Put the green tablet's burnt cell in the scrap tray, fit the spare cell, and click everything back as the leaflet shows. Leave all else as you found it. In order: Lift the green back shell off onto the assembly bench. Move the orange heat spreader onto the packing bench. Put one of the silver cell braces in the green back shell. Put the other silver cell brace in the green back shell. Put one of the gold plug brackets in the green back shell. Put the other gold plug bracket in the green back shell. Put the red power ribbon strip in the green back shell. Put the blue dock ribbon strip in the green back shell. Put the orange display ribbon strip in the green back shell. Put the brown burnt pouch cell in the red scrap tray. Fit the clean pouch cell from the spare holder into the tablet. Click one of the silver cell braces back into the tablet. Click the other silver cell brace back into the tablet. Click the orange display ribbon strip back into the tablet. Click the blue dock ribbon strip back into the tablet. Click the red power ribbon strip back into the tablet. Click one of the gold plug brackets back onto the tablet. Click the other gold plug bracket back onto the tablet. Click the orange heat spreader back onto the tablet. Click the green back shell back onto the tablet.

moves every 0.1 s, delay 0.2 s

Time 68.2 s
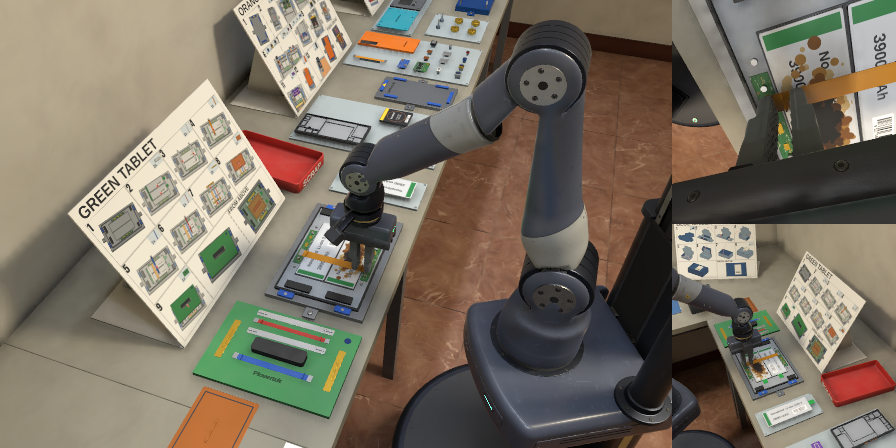C543 R510720454500600500406500533013e567603432

hold
R501499500
R501495500
R501491500
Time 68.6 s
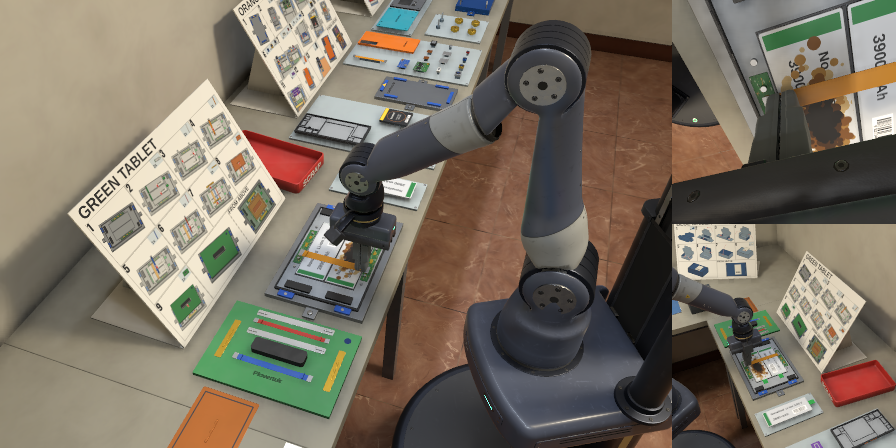C543 R510720454500600500406500533000e567603432

R500487500
R500487500
R500491500
hold
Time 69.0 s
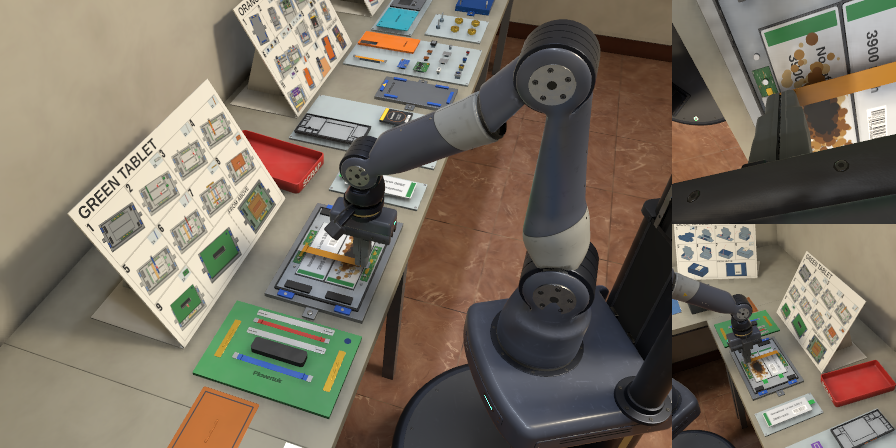C543 R510715454500600500406500533000e570602431

hold
hold
R497495492
R492491482
R487491470
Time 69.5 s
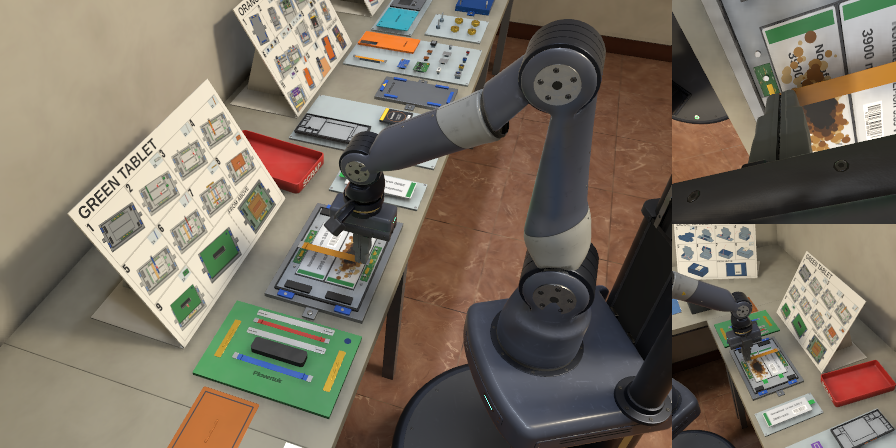C543 R510714454500600500406500533000e571602431

R483493461
R482497457
R481499456
R481500455
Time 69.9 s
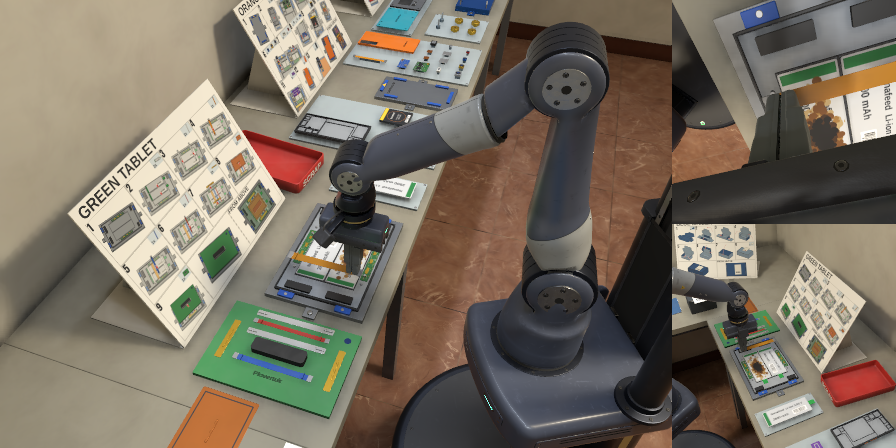C543 R504710439500600501406500533000e570602427

R481500456
R481500456
R481500456
R481500456
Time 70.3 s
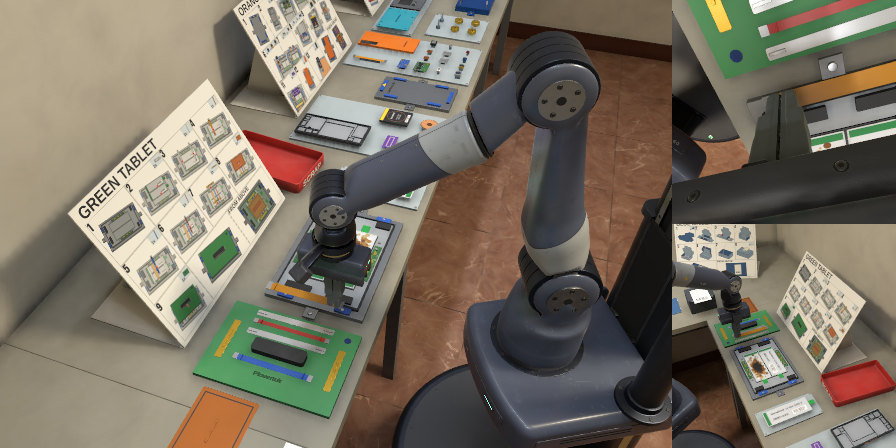C543 R497710422500600501406500533000e565603423

R482501457
R482505459
R484510464
R489513473
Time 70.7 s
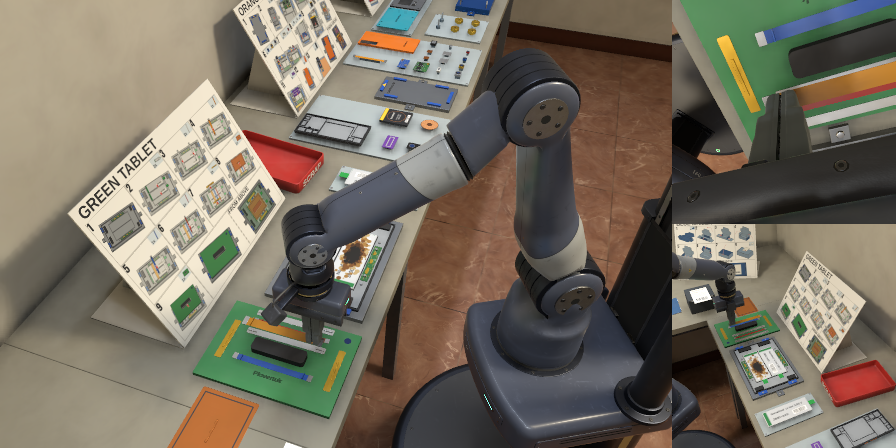C543 R488711400500600501406500533000e555607415

R493512483
R496507492
hold
hold
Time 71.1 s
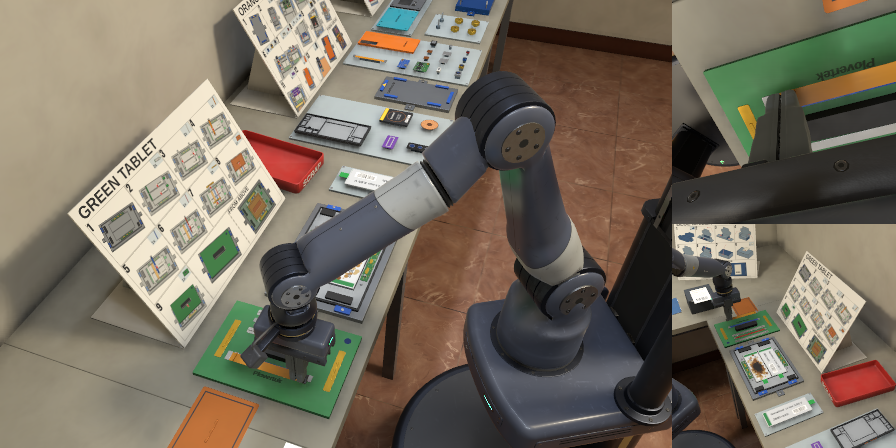C543 R483716389501600500406500533000e549610411

hold
hold
hold
R501499501
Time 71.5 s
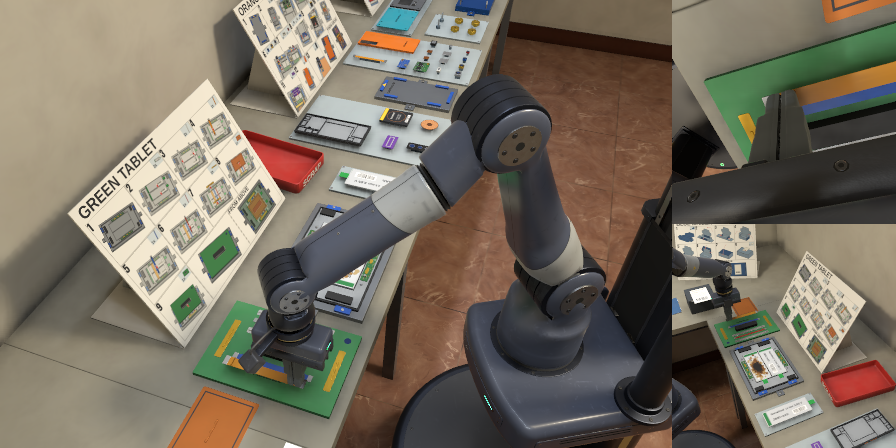C543 R483716389500600500406500533000e549610411

hold
R501499501
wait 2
R500506501
R500512501
R501512500
R501509500
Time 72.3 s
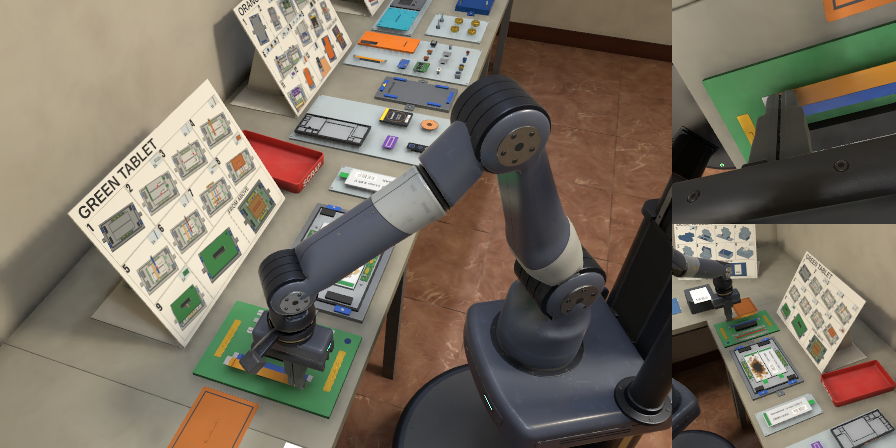C543 R483718389500600500406500533000e549610411

hold
R500501501500500501510
hold
R501500500500500500500
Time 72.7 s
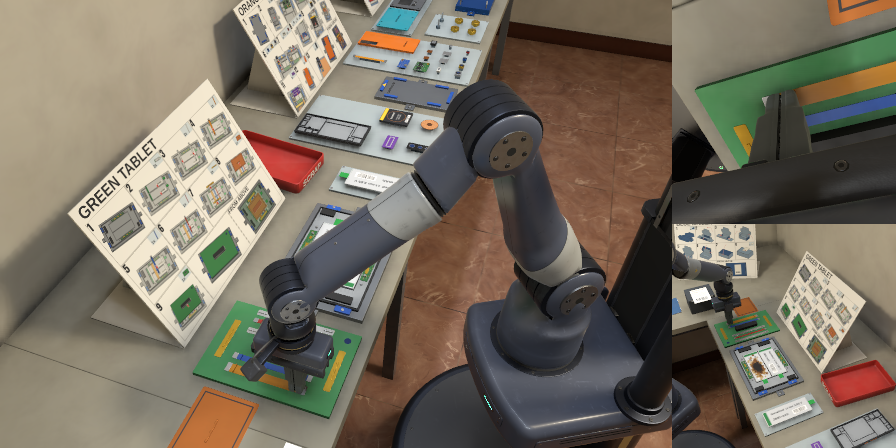C543 R483721389500600500406500533001e547611410

hold
hold
hold
R500492501
R501485502500500500516
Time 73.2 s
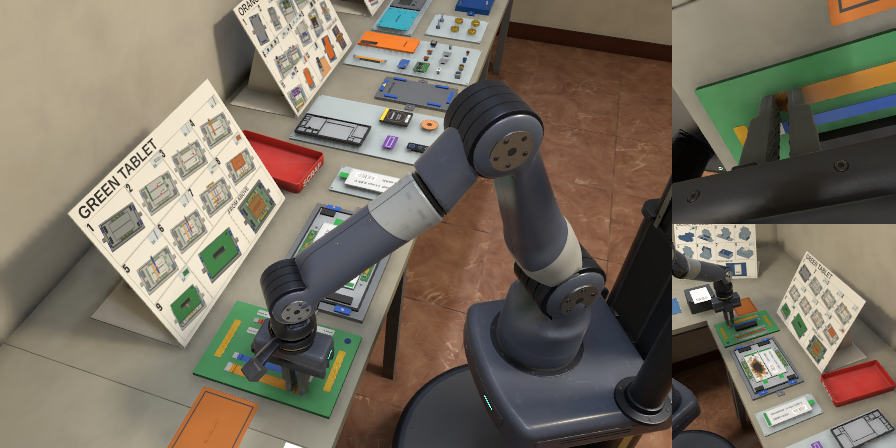C543 R483721389500600500406500533010e547611410

R503483509
R506483517
R510482530
R514483541
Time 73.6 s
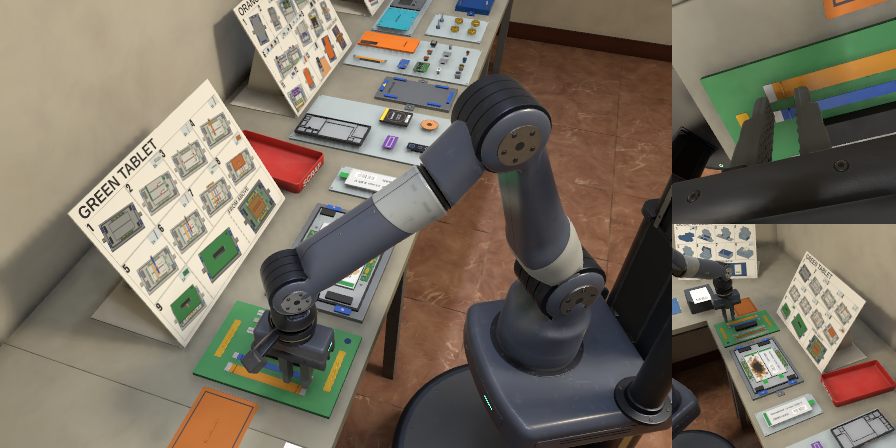C543 R484716391500600500406500533025e550610412

R517489547
R517496549
R516500548
R517500550
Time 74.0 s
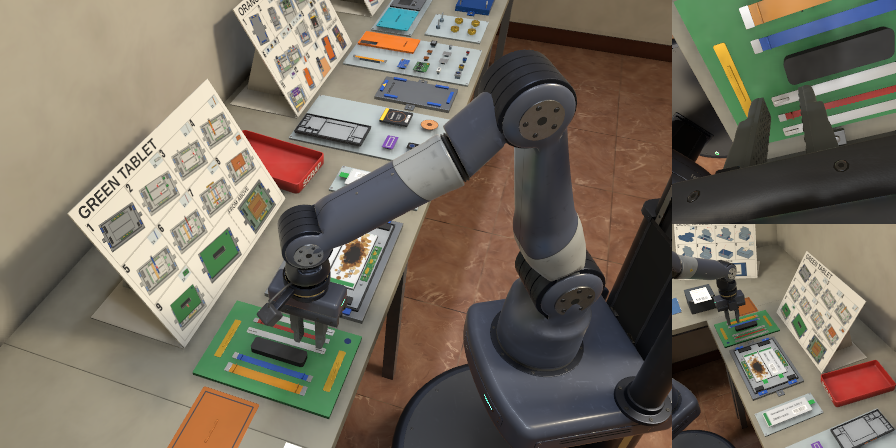C543 R490710409500600500406500533026e560605420

R517500548
R517500548
R516500549
R516499549
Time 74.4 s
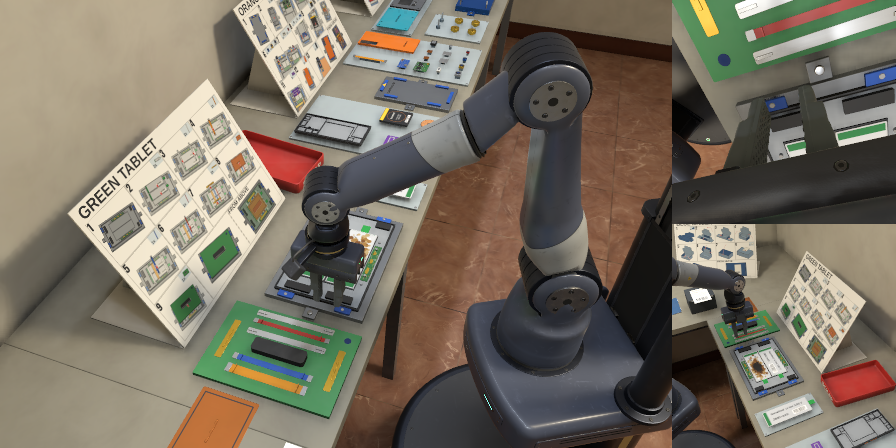C543 R496710428500600500406500533026e565603425

R517500549
R517500549
R517500550
R516500549
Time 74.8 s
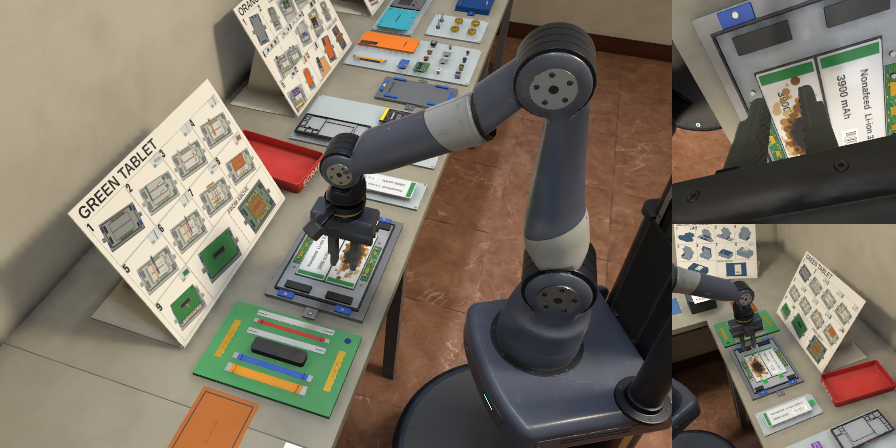C543 R504710452500600500406500533026e569602431

R515502547
R514503543
R511504534
R508504525
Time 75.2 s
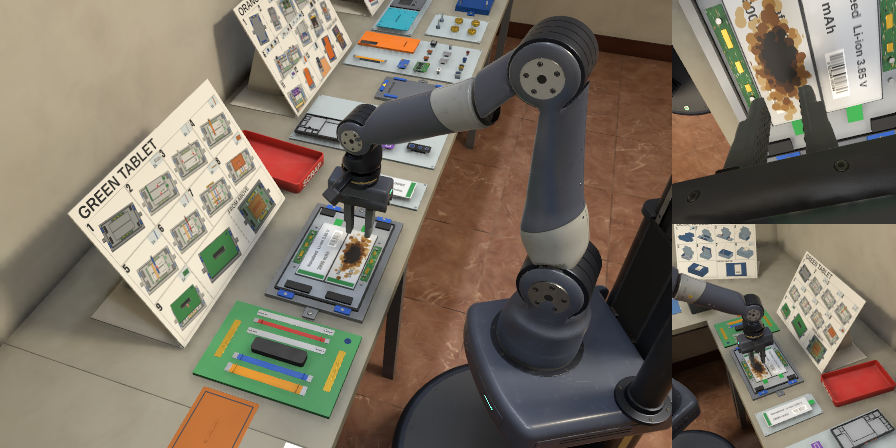C543 R510710471500600500406500533026e569603436

R504503513
R501501504500501500500
R500500500
hold
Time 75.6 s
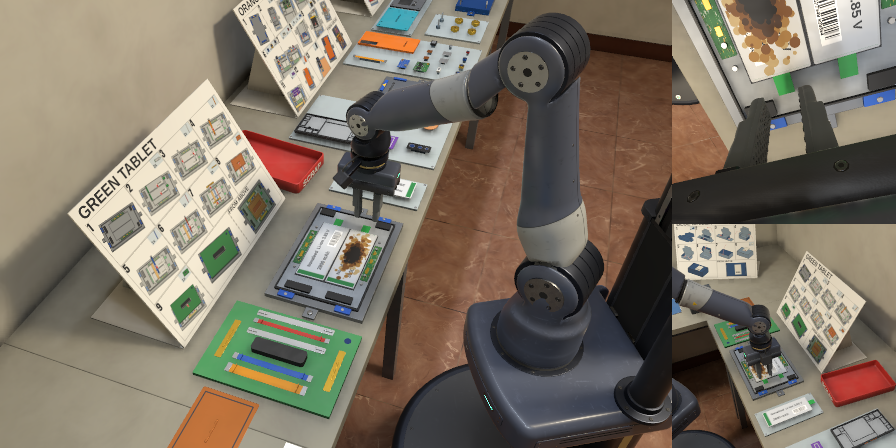C543 R513712482500600500406500533026e567604441

hold
hold
R500500499
hold
R500500499
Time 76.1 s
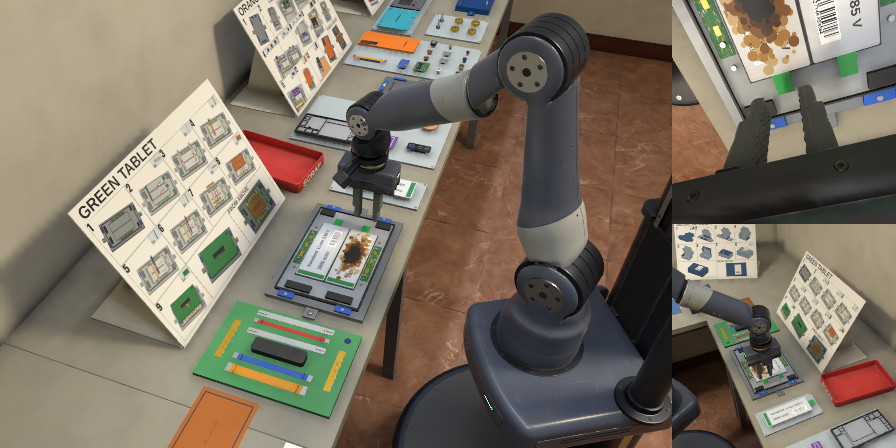C543 R513712482500600500406500534026e567604441

hold
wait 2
R500510500
R500519499
R500518499
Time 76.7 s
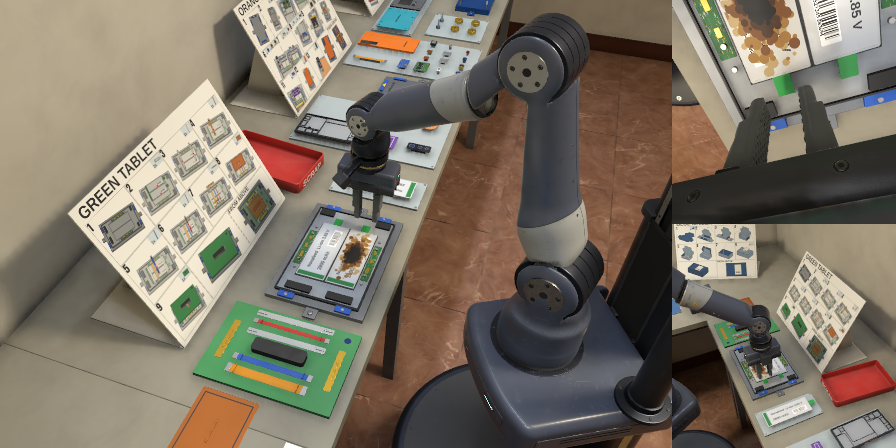C543 R513712481500600500406500534026e567604440

R500512500
R500508501
R500505501
R501502501
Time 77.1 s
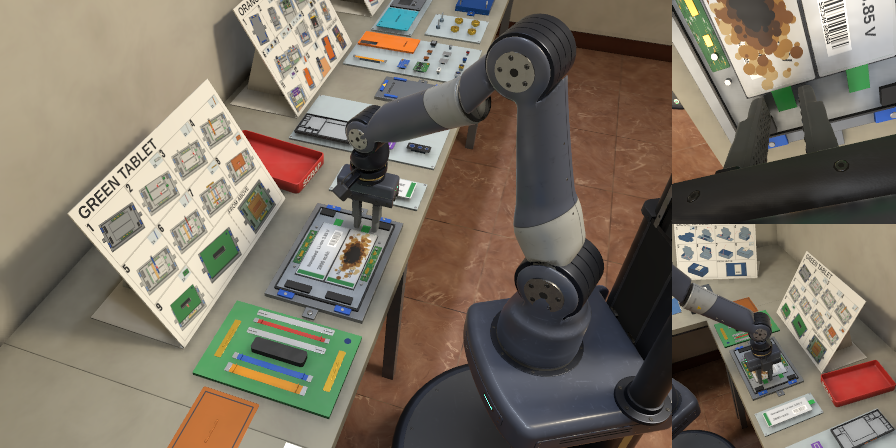C543 R513719481500600500406500534026e564605443

R501502500500499500474
hold
R499502501
hold
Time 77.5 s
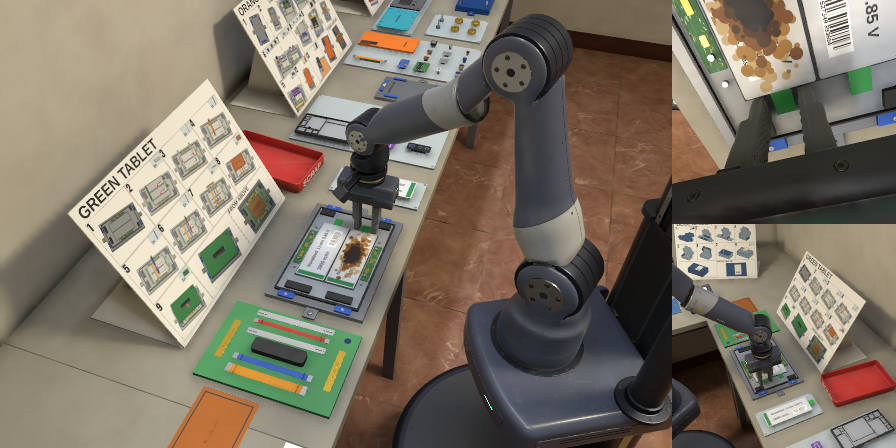C543 R513720481500600499406500534020e563606444

R500501500
R500497500
R500492500
R500487500
R500486500
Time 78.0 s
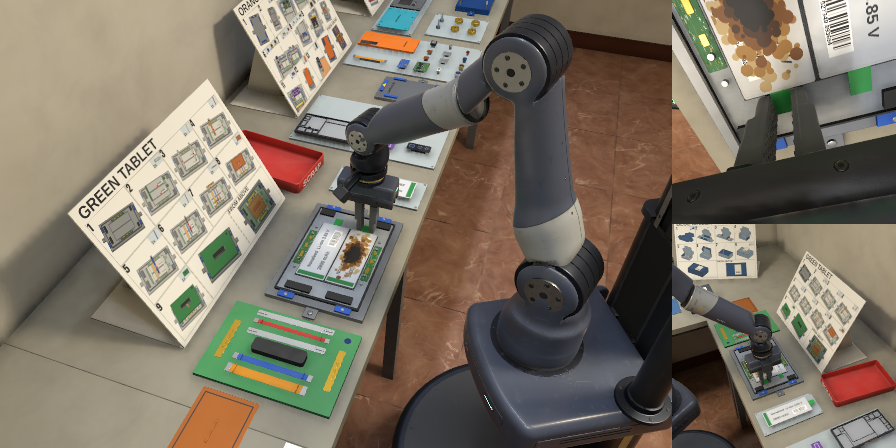C543 R513720482500600500406500533015e564605443

R500491500
hold
hold
hold
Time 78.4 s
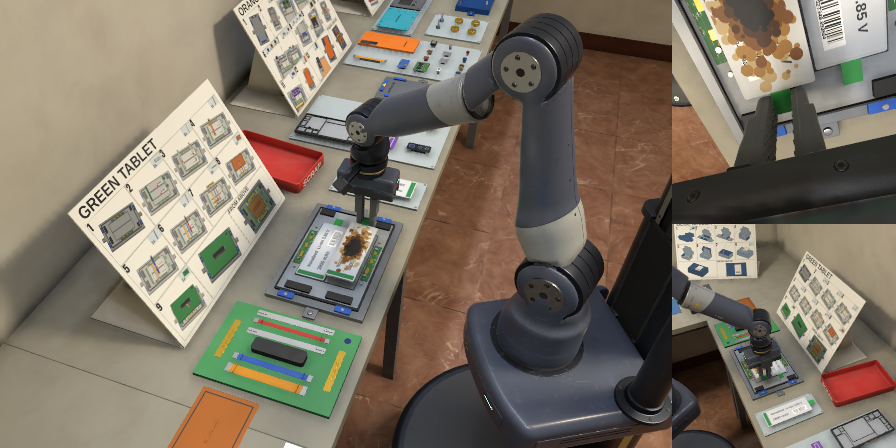C543 R513715482500600500406500533015e566605442

R505495509500508500500
R509490519500516500500
R512488530500524500500
R514489538500531500500
R513494540500533500500
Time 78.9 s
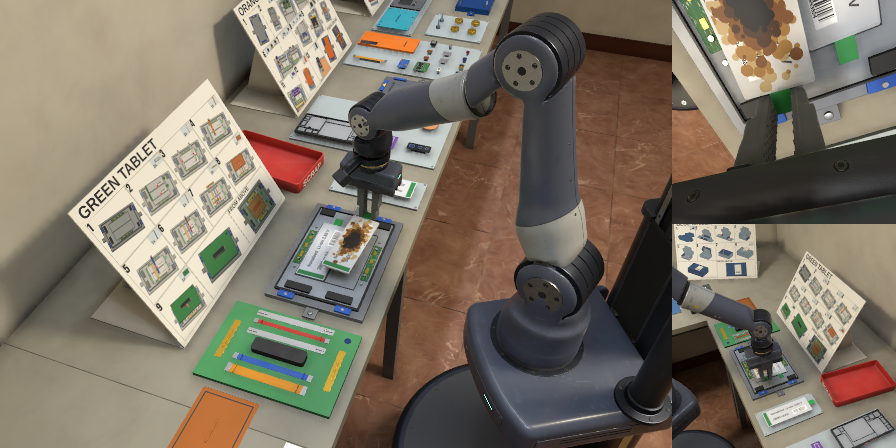C543 R515713486500600500410500544015e567604442

R510498539500533499500
R505499538500533499500
R500500538500534500500
R494500536501534500500
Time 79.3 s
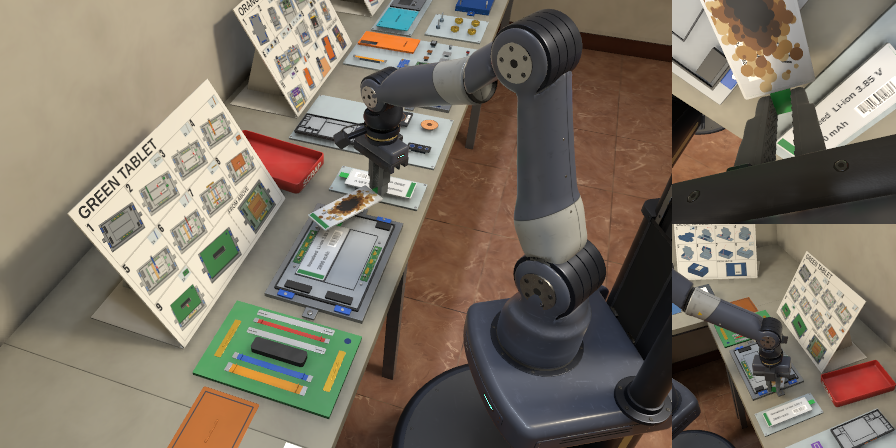C543 R520710505500600499447501585015e566607452

R487500534501534500500
R476500531500533500500
R466500528500532500500
R456500522500528500500
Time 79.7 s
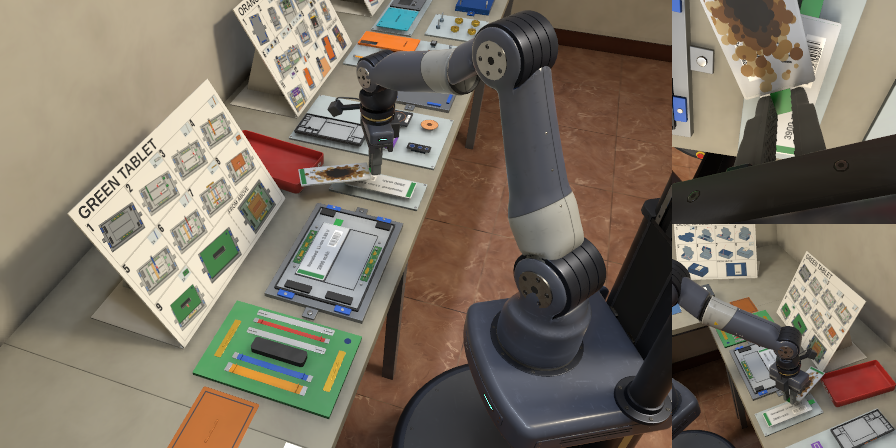C543 R516710520500600500496500600015e560614463

R449500515501523501500
R448500508501516501500
R451501504500511501500
R461501501500506501500
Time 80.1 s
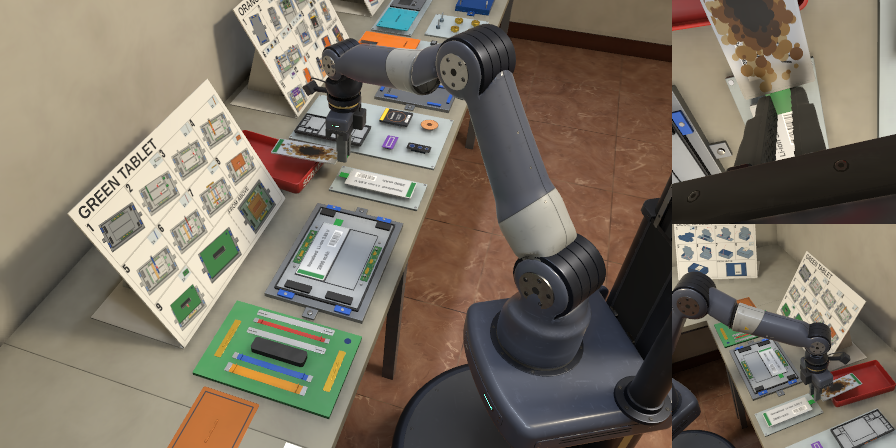C543 R496710529500600500535500594015e547625471

R472501499
R485500498
hold
hold
